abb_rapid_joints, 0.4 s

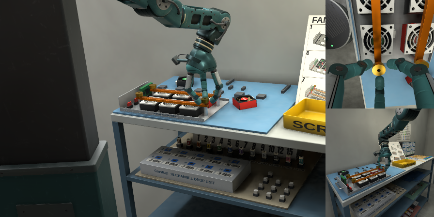R joints 42 52 22 11 -110 16, 448 -307 951, 3 -3 -100, 53 -85 5, 32, tips 0 -24 152, 21 12 153, -21 12 152. Torso joints 834. Base. Camera -938 -363 1444, 93 13 -35, 10 -99 -11
MoveAbsJ [42.1,52.4,22.4,10.9,-110.5,16.4], vmax, fine, tool0;
g_MoveTo 32.2;
Set_thumb [0.0,-24.4,152.3];
Set_index [21.0,12.1,152.6];
Set_middle [-21.3,12.3,152.5];
Set_torso [834.0];
Set_base [0.0,0.0,0.0];

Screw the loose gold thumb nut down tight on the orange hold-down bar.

MoveAbsJ [35.5,50.6,26.0,-19.9,-109.9,-30.8], vmax, fine, tool0;
g_MoveTo 32.0;
Set_thumb [0.0,-24.5,152.3];
Set_index [21.1,12.0,152.5];
Set_middle [-21.8,12.0,152.4];
